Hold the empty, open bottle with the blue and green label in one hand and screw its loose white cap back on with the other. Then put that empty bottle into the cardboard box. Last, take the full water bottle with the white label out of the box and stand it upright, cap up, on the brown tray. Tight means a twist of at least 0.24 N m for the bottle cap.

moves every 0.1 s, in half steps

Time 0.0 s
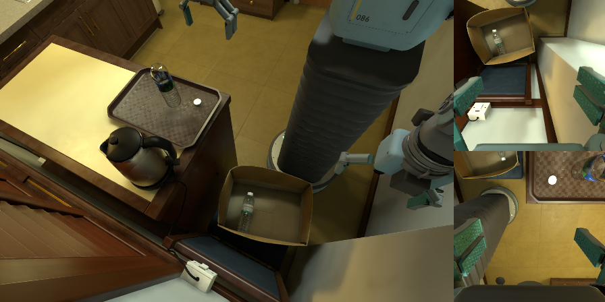C564 R482603394500600500411500546120e502543450 L563612284500600500589500455120e602565329

R500500500500500500475
R493508506501500504500
R483520513503500510500
R466542521507500519500
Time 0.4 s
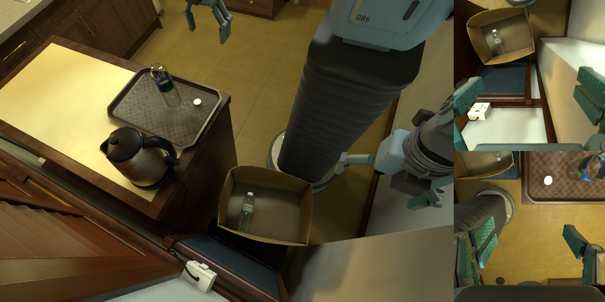C564 R479606395495600501411495546095e500545452 L563612284500600500589500455120e602566329

R447566528510500530500
R436580525508500539500
R433584513503502545500
R437582498498504548500
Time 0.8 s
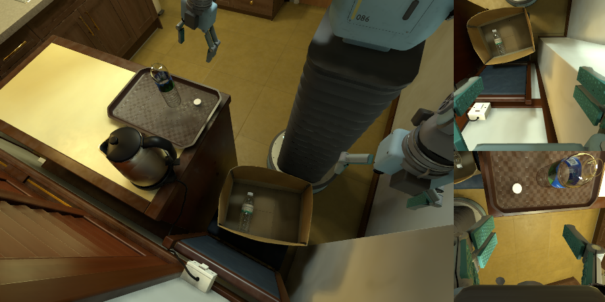C564 R467622400472596506415473545095e490565456 L563612284500600500589500455120e602566329

R448574485492508550500 L502500499
R459568476482514548500e472630495
R468558471472516544500e487628499 Le500502500
R475554474464522543500e502616501
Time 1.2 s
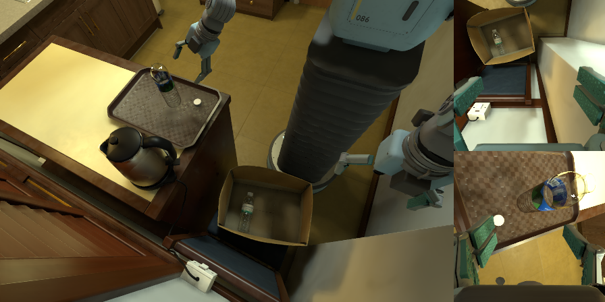C564 R456638394439579498436452560095e485590455 L563612284500600500589500455120e602566329

R480546478457526540500e514630505
R481540484450532538500
R483532492447534536500
R486528502447536536500
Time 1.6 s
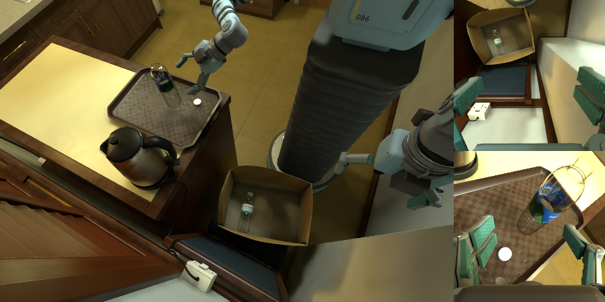C564 R452646392419557491466466587095e491618456 L563612284500600500589500455120e602565329

R487520512448536538500
R487512520451534542500
R490508523456530545500
R497504519467524546500
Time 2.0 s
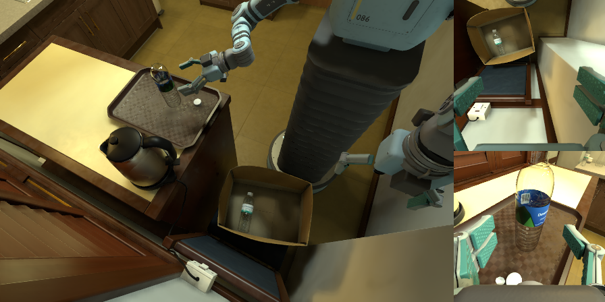C564 R449649395404528497495493600095e507640456 L563612284500600500589500455120e602565329

R505502511477516547500
R510502499488508540500
R513502493495502530500
R510500491498500517500
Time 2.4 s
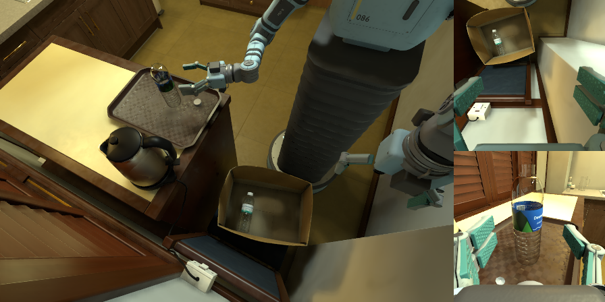C564 R451649395400504501501500600095e524654452 L563612284500600500589500455120e602565329

R505500497
hold
hold
R498500501
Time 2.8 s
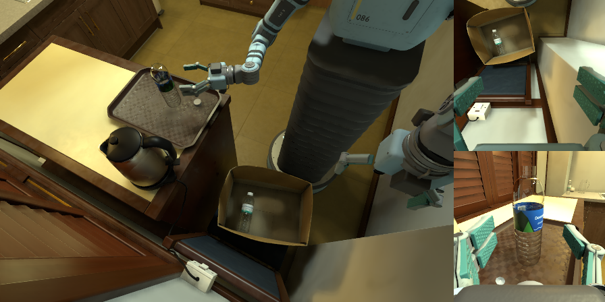C564 R451649395400502501501500600095e526655452 L563612284500600500589500455120e602565329

R487502499
R472502497
R451500496
R433502497502498499500
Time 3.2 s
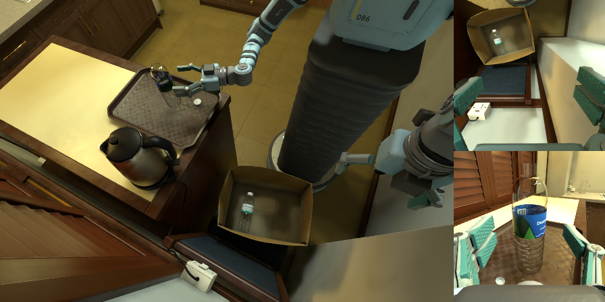C564 R445650394400502501501500600095e521653451 L564612284500600500589500455120e602565329

R427500498
R436500502
R457500501
R475498500500500500460
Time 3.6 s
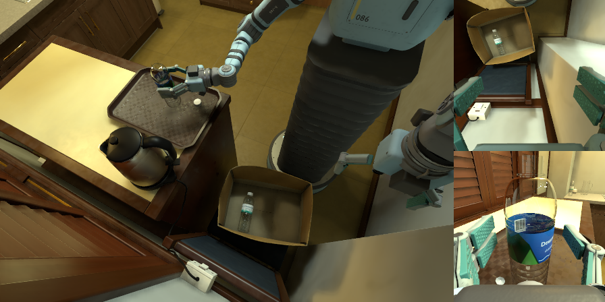C564 R431650394400502501501500600095e512648450 L563612284500600500589500455120e602565329

R490498501499500498460
R498500501499500498461
hold
hold
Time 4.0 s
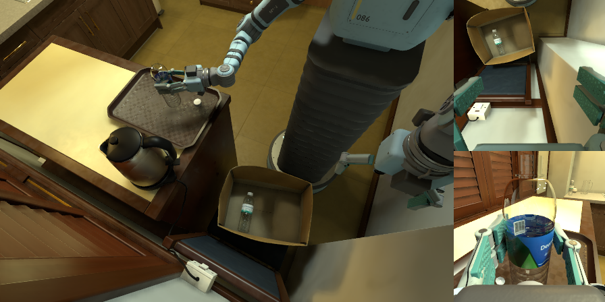C564 R430650394400502501501500600058e511647450 L563612284500600500589500455120e602565329

L500500500
hold
hold
R502498499 L500502500500498500468
R502488499 L494510500501494502500
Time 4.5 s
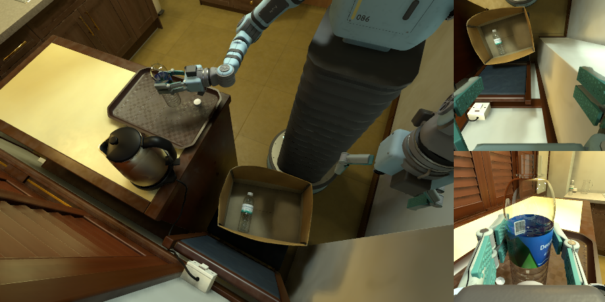C564 R431650394400502501501500600056e511647450 L563612284500600500589500455118e602565329

R503476497 L485522498502486506500
R510464481499494496500 L474540494505474511500
R520460464497490490500 L463554493508464516500
R528468449498484486500 L462558496509464518500e491596480
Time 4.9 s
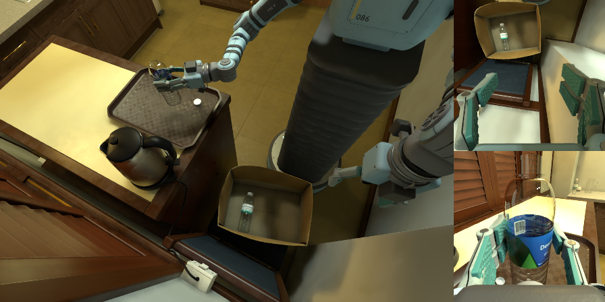C564 R433643391400506497497501600056e508645449 L558620284493600503596508471088e601573326

R535478437500478484500 L467556498508466516500e492602484
R542484431501474481500 L468556502508468516500
R554484420505468480500 L463558508509466520500
R566490411511460479500 L461568516513462526500
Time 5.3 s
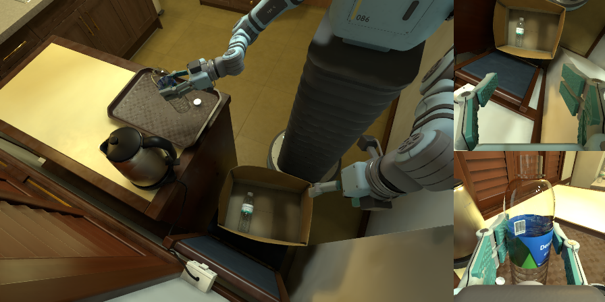C564 R442639376404520480480501598056e507646444 L550632284479598506598521497088e600593325

R574496404515452478500 L465572524518460528500
R577502406518446481500 L472570528520462530500
R580508409521442484500 L482570534523466531500
R586514409524438488500 L493570537528468534500
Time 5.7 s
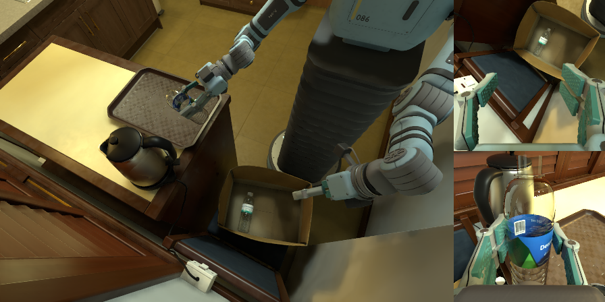C564 R457640356421537452446493584056e509649436 L544648290457589511588539528088e603618329

R587522415524436490500 L509568535531472531500
R590530419524434490500 L521568534534474528500
R592536424522432490500 L535566530540476525500
R593540430520430491500 L545564523543476522500
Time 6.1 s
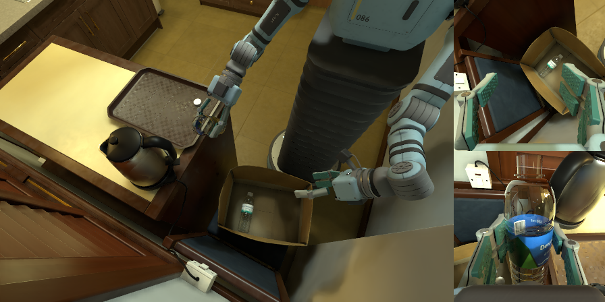C564 R476646339451553430414486549056e512651427 L548662297436575520570545555088e614637335

R596542434516428490500 L554562515544478519500
R598544439510428489500 L559556505543478516500
R599544443503430487500 L564548498545476513500
R602542447497430482500 L568542493544474511500
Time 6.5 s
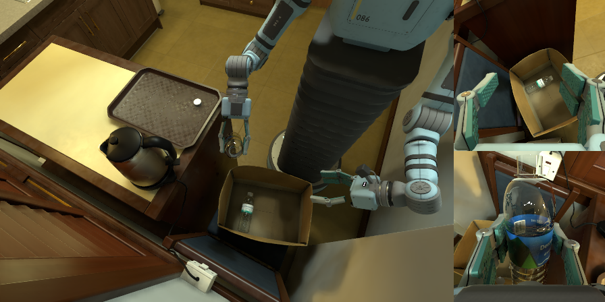C564 R496656325494561421401490499056e515653419 L560674299424558529553530579088e630647336

R605538450490432478500 L571536486542472510500
R605532452481436474500 L571530479540472510500
R608528453473444468500 L570524476537472509500
R608524453466450463500 L564520475533474506500
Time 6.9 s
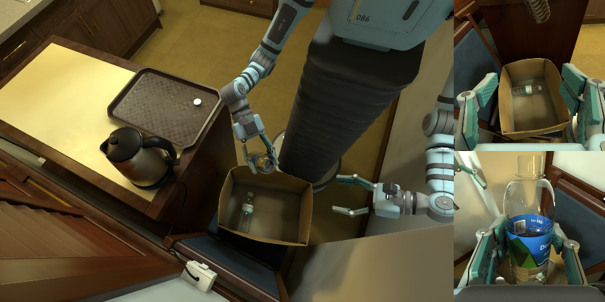C564 R519663315541547422411504455056e521655410 L575680295414543527533506594088e644649336

R605520452460462457500 L548514479524480504500
R603518450459476453500 L531508486515486502500
R599522451462490450500 L513504493
R597524452466502449500
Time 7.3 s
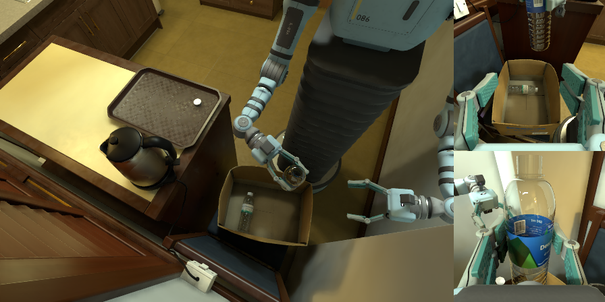C564 R541667304566505425425514435056e532655399 L583682291410538522522495597088e650649335

R594526457476512455500
R589528462486516462500 L501498502
R568524476496512476500
R546518486500508485500
